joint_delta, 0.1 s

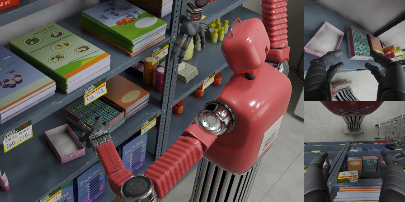R joints 163 13 -115 102 -22 82 157, 291 3 1350, 0 0 -100, 0 100 0, 126, tips 18 -74 147, 18 74 147, -18 74 147, -18 -74 147. L joints 110 98 -126 126 -91 21 -60, 460 351 1044, 69 -48 -54, -11 -81 58, 66, tips 18 45 147, 18 -36 147, -18 -36 147, -18 37 147. Torso joints 506. Camera -473 1240 2294, 45 -62 -64, -76 -64 8

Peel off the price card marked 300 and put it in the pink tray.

R491503513491492514508500r500500500 L420469479495505283470482t500491500i500512500m500512500r500488500
